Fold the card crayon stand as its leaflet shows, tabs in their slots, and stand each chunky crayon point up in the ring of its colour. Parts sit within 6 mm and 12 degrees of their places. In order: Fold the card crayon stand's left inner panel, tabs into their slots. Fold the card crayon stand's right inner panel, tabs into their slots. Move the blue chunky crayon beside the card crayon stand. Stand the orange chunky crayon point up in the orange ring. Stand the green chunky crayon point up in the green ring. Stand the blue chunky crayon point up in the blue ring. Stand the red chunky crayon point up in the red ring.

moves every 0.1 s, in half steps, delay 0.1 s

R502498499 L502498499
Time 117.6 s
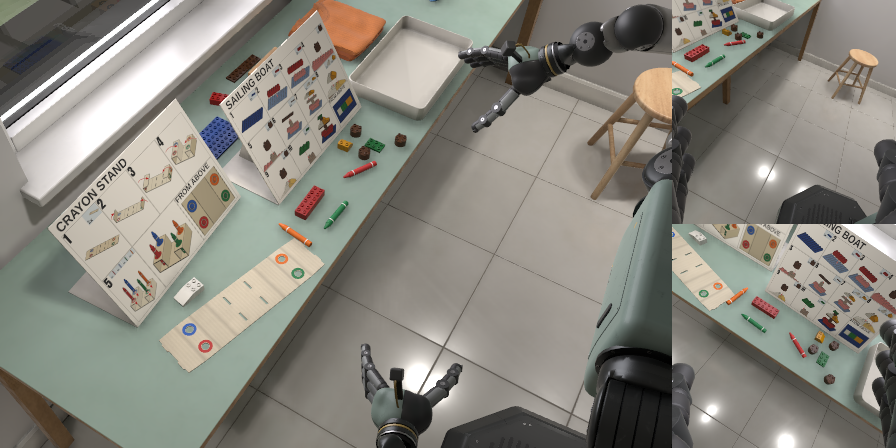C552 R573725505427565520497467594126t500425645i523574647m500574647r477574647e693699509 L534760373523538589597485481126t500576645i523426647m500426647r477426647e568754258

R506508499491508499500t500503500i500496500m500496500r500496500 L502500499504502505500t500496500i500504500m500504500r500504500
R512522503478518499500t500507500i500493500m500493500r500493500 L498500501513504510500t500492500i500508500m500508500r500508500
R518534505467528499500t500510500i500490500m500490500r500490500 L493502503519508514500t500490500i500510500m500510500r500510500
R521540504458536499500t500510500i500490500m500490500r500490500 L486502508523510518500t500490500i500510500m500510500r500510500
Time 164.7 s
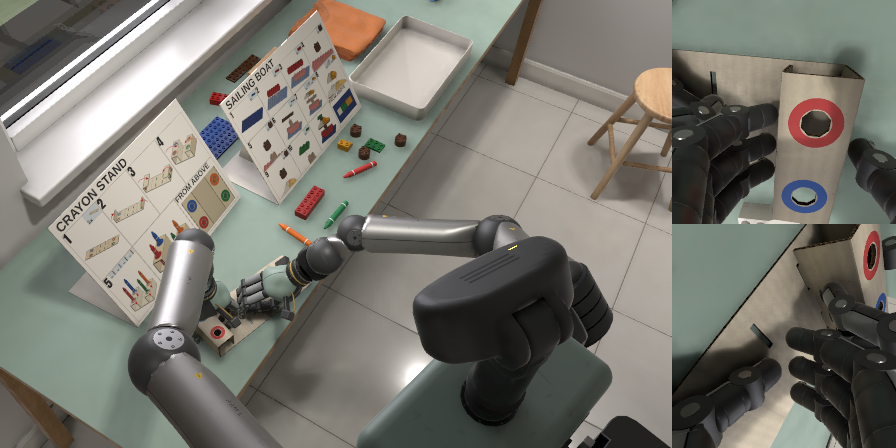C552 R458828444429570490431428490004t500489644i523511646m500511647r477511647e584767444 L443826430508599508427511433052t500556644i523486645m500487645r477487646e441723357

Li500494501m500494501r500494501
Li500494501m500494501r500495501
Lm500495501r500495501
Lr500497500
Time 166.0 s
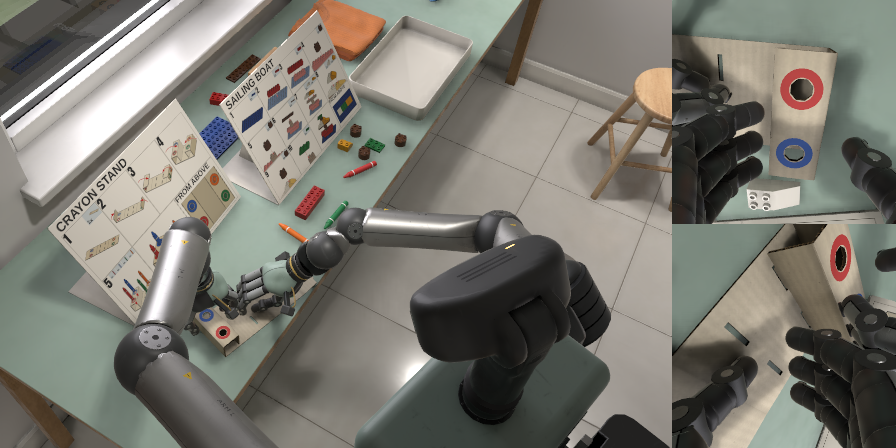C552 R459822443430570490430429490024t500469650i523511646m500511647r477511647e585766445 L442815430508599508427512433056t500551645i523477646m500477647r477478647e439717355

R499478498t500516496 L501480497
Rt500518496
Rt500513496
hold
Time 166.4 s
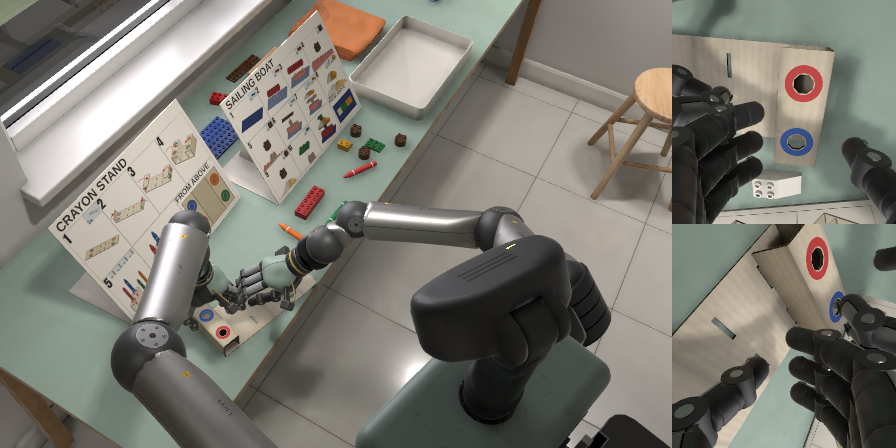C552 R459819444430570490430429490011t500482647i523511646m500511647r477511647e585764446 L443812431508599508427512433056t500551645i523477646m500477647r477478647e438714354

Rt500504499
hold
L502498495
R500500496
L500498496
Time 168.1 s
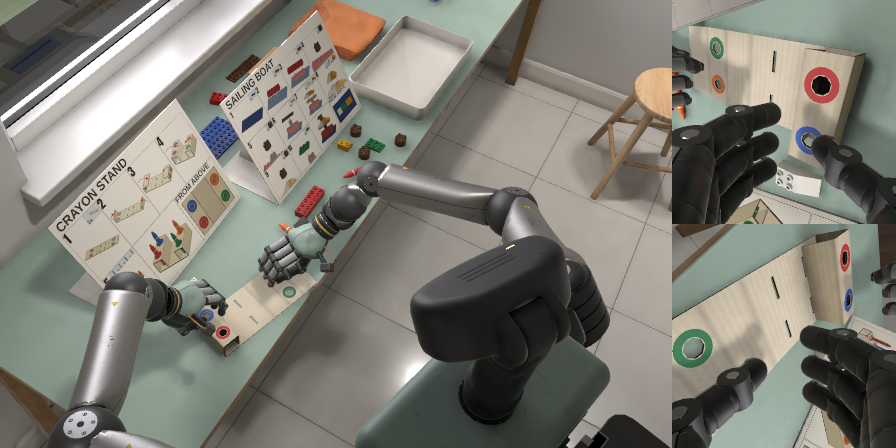C552 R474816457432563463443423471024t500479645i523520647m500520647r477520647e590755451 L441809428539582542442557441021t500527645i523489646m500489647r477489647e421724328

R534492533495478504500 L494494492526498476500t500488500
R532492528497480503500 L494494492525498476500t500497499i500502499m500502499r500502499
R527494523497482503500 L494494492522498480500t500492496i500505498m500505498r500505498
R524494520497484503500 L496496491517498484500t500498500i500500501m500499500r500499500
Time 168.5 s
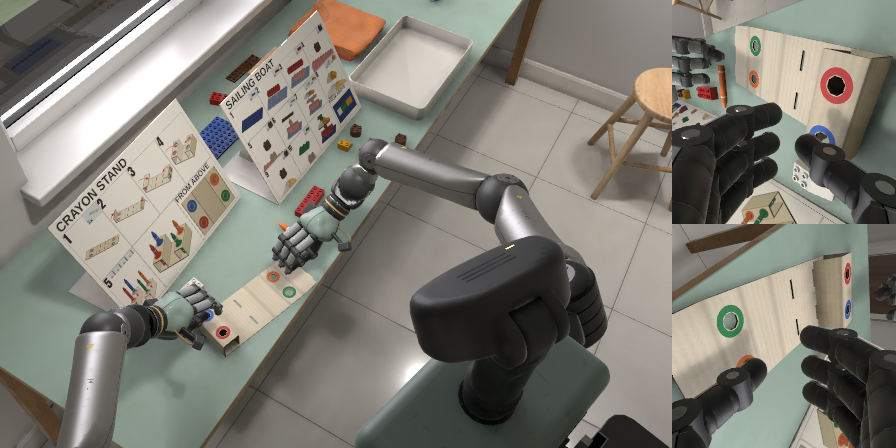C552 R482814464437560450451420465024t500478645i523520647m500520647r477520647e584749454 L439807427551565556455576453010t500517645i523490646m500490647r477490646e418732316

R520496515499486503500 L498496494513498486500t500497501i500498501m500498501r500498501
R516494511499490503500 L498496496510498489500m500497501
R509496505 L501498497507498495500t500499500i500500499m500501500r500501500
Lt500498500i500499500m500499500r500499500
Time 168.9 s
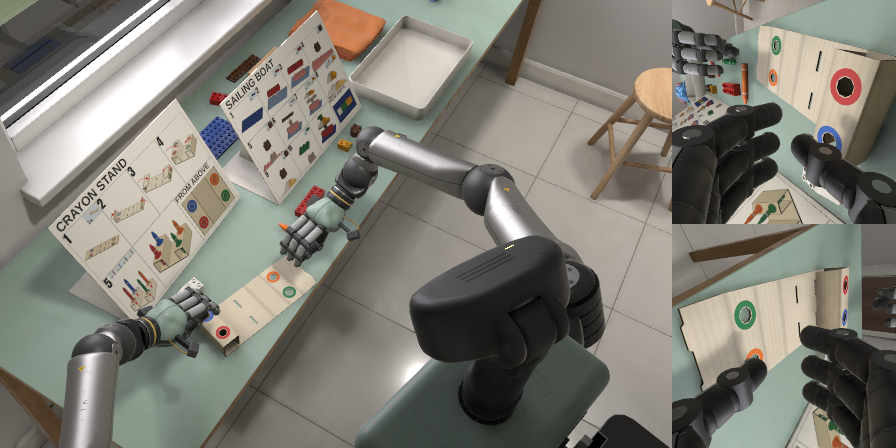C552 R485813468441557444457418462024t500478645i523520647m500520647r477520647e577745456 L438807426555555563463583459007t500514645i523489647m500489647r477489647e418737311

hold
L501498497i500499501m500499500r500499500
R501500497 L502498499
R502514499500498500500 L511490506500498500500
R503528501 L521488513
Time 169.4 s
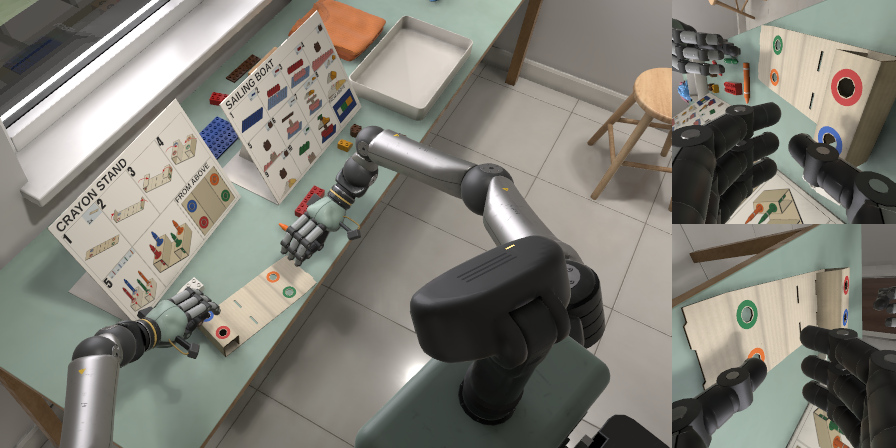C552 R485814468441558444456418462024t500478645i523520647m500520647r477520647e576744456 L439807426555555563463584459006t500512645i523489647m500489647r477489647e418738310

R503534501500498500500 L516510511500498500500
R505534502 L509534505
R503528501 L502540499
R502522499502498499500 L501530497e507510512
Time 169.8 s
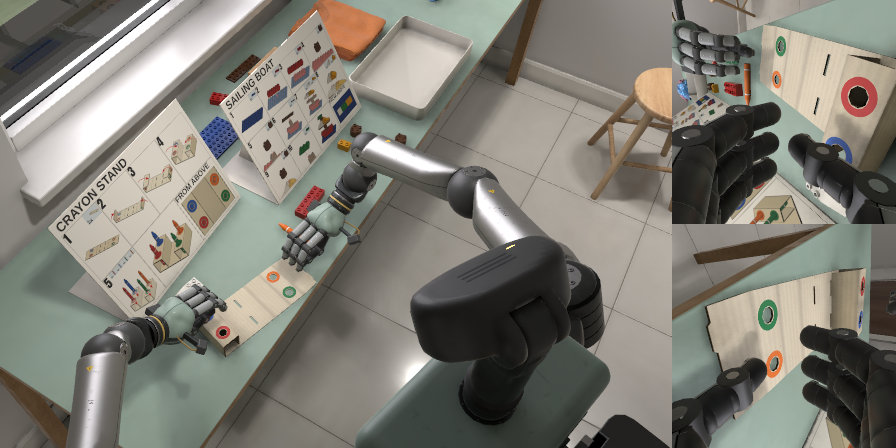C552 R486821469442557443457418462024t500478645i523520647m500520647r477520647e569745455 L442809429554555564464584459006t500512645i523489647m500489647r477489647e419740312

R502510499 L501516497e505506511
Le503502507
R502498495
hold
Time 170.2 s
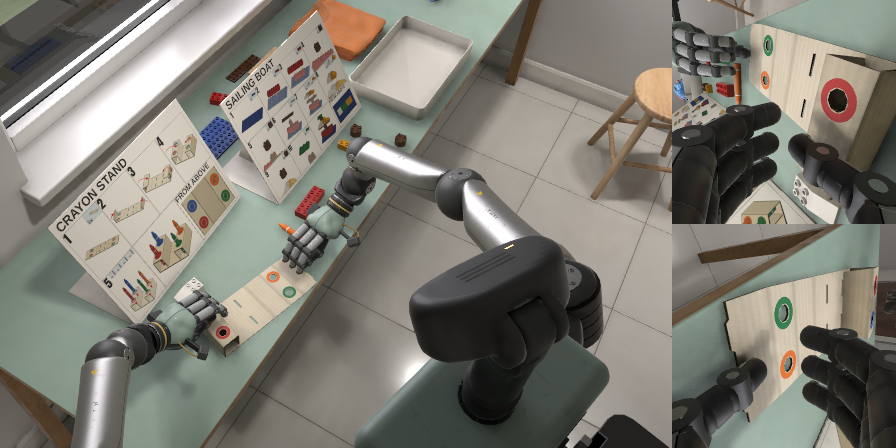C552 R486824470442558442457418461024t500478645i523520647m500520647r477520647e564745454 L442814429555554564464584459006t500512645i523489647m500489647r477489647e420742313

hold
hold
R504496494
hold
R504496494 L502496499
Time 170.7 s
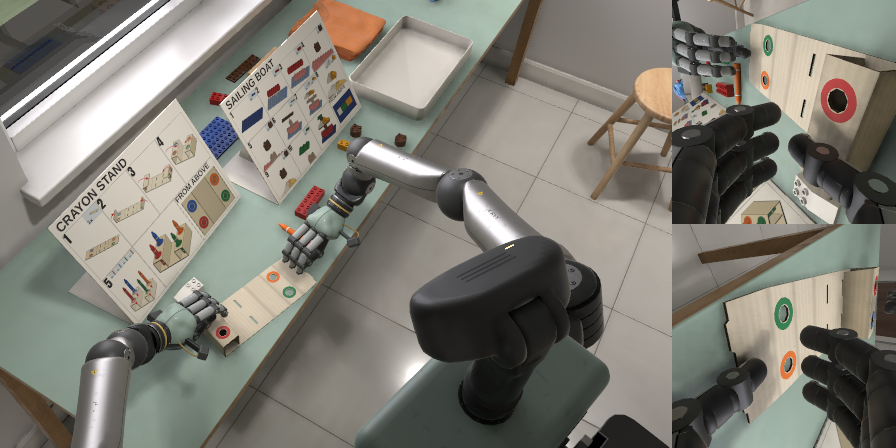C552 R486824470442558443457419461024t500478645i523520647m500520647r477520647e565745454 L442814429554555564464584459006t500512645i523489647m500489647r477489647e420741313

hold
hold
hold
L501502497
L501508497
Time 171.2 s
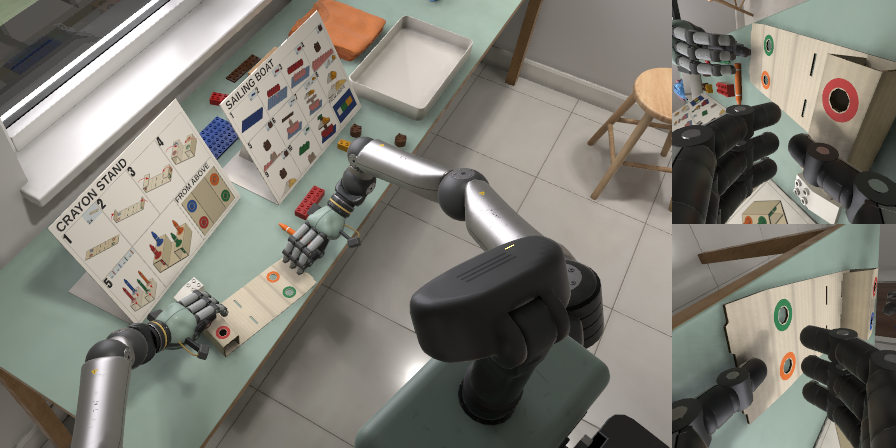C552 R486824469442558442457419461024t500478645i523520647m500520647r477520647e565745454 L442813429554555564464584459006t500512645i523489647m500489647r477489647e420741313

L501512497
L499512498
L500512500
L502512499
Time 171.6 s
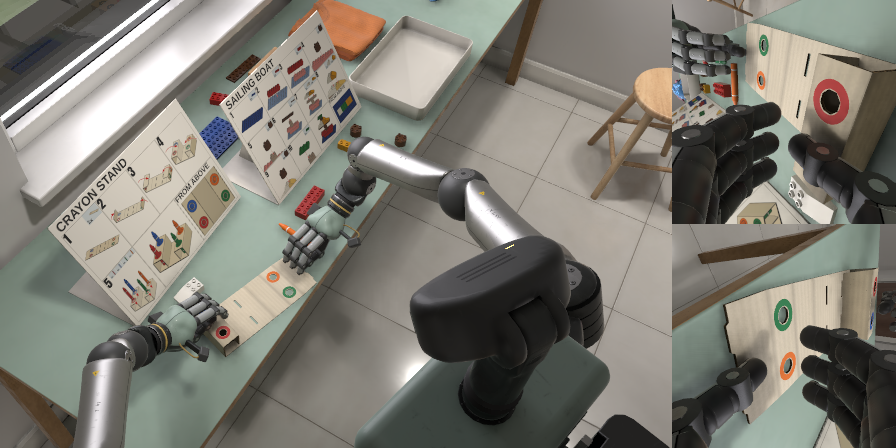C552 R486824469442558442457419461024t500478645i523520647m500520647r477520647e565745454 L442816429554555564464584459006t500512645i523489647m500489647r477489647e420743314

L502512499
L501512497
L501514497t500502501
L503514497t500504502
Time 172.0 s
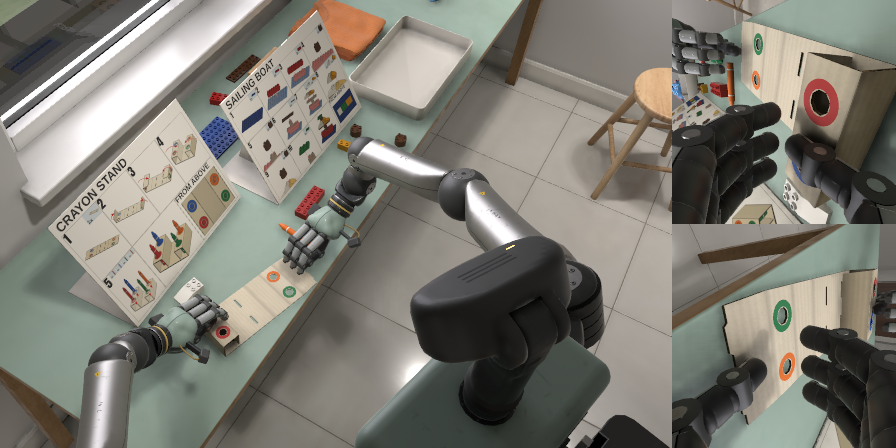C552 R486824469442558443457419461024t500478645i523520647m500520647r477520647e565745454 L442818429554554564464584459003t500509644i523489647m500489647r477489647e421744315

Lt500507503
L504512498t500509503
Lt500510504
Lt500512504
Lt500513505
R501500497 L504512498t500514505
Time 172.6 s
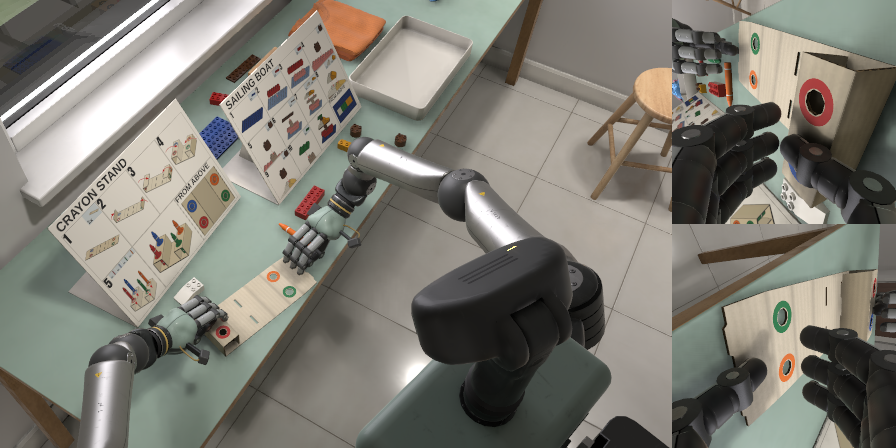C552 R486824469442558443457419461024t500478645i523520647m500520647r477520647e565745454 L441818429554555564464584459000t500507643i523489647m500489647r477489647e421744315

R502502499 L504516498t500515505
R504506498 L504518498t500515504
R502508499 Lt500516504
R502508499 Lt500517505
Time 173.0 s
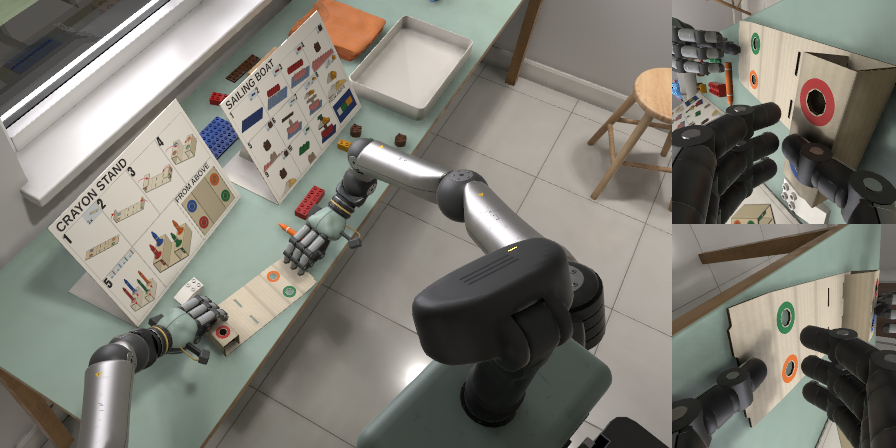C552 R487825469442558443457419461024t500478645i523520647m500520647r477520647e564745453 L441818429554555564464584459001t500508643i523489647m500489647r477489647e421744315

R499506498 Lt500518505
R499498498 Lt500519505
Lt500520505
Lt500520505
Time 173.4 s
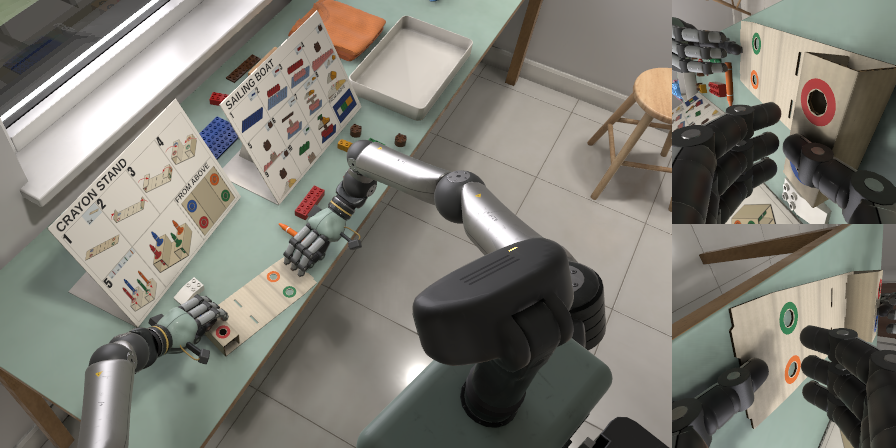C552 R487825469442558443457419461023t500479645i523520647m500520647r477520647e563746453 L441818429554555564464584459002t500509644i523489647m500489647r477489647e421744315

Rt500499500 Lt500521505
Lt500521505
Lt500522505
R503500501 Lt500522505
R509498511501502502500 Lt500522505
R514496522 L502520495t500523505
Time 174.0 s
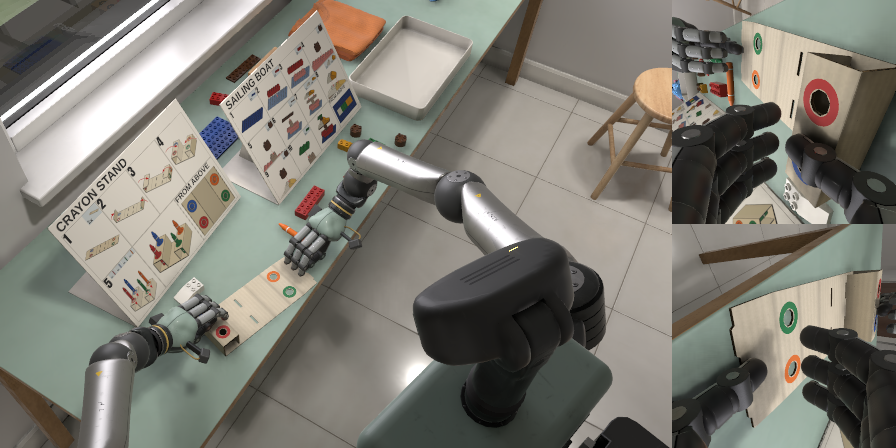C552 R487825470442558443457418461024t500479645i523520647m500520647r477520647e563745453 L442818429554555564464584459004t500510644i523489647m500489647r477489647e421744315

R514500522501502502500
R508504514499502503500 L502520495t500523505
Lt500523505
R502500499 L502520495
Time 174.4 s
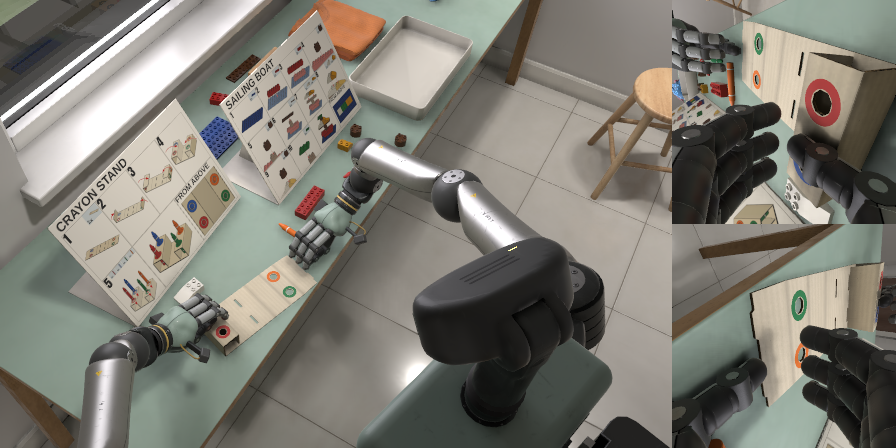C552 R490826474440557444458418462024t500478645i523520647m500520647r477520647e562745453 L442817430554555564464584459005t500512644i523489647m500489647r477489647e421744315

hold
L501520493t500523506
hold
Lt500523505
R500500500
R498500501 L499520494
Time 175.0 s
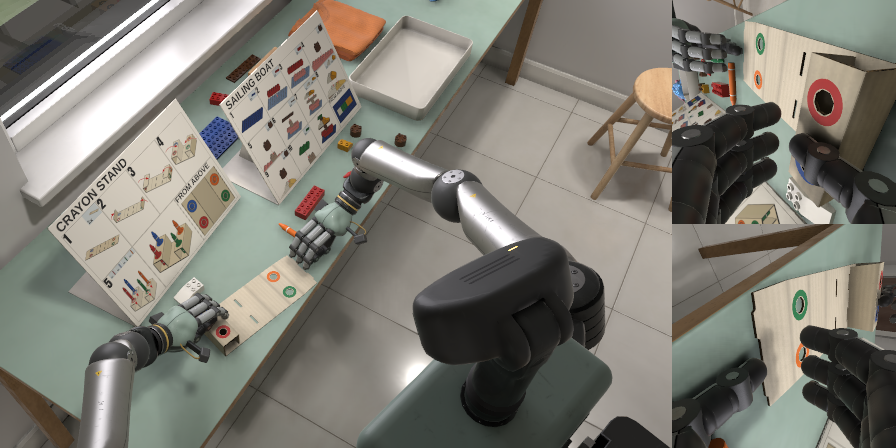C552 R490826474440557444458418462024t500478645i523520647m500520647r477520647e561745453 L442817430554554564464584460007t500513645i523489647m500489647r477489647e421744315

hold
hold
hold
R498500496
R498500494
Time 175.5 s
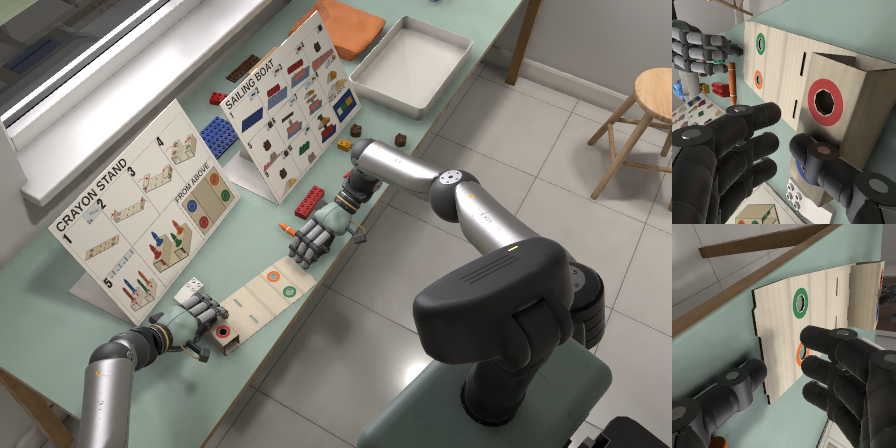C552 R489826474440557444458418462024t500478645i523520647m500520647r477520647e561745453 L442817430554554564464584460007t500513645i523489647m500489647r477489647e421744315

R495500493 Lt500521505
R494500492
R494500492
R497500493 Lt500521504
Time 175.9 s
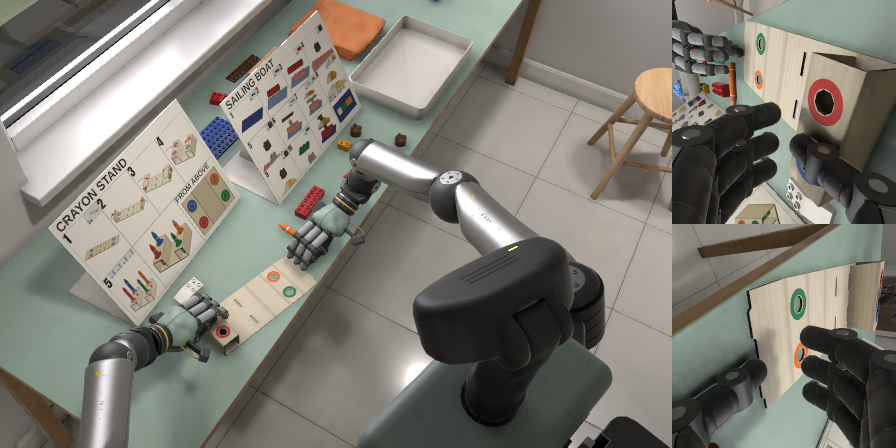C552 R488826473440557444458418462024t500479645i523520647m500520647r477520647e560745452 L442817430554554564464584460007t500513645i523489647m500489647r477489647e421744315

R497500493
R494500492
R494500492
R494498492 Lt500520504
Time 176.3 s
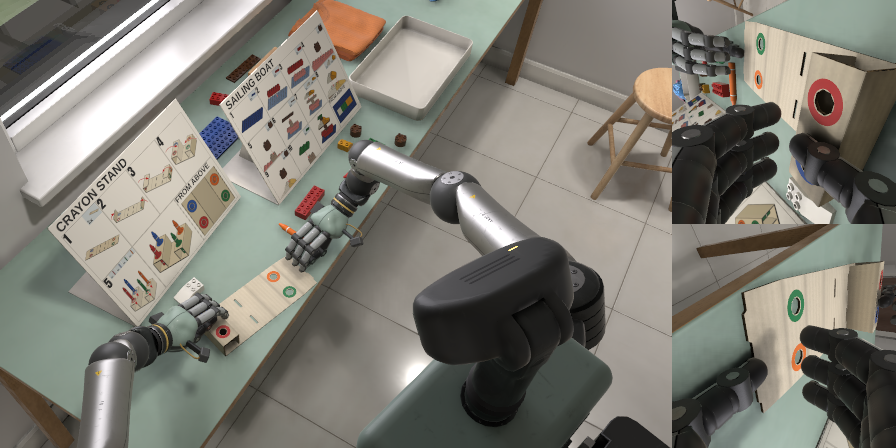C552 R487826473440557444458418462023t500479645i523520647m500520647r477520647e561745452 L442817430554554564464584460007t500513645i523489647m500489647r477489647e421744315

R501498497t500499500
hold
hold
hold
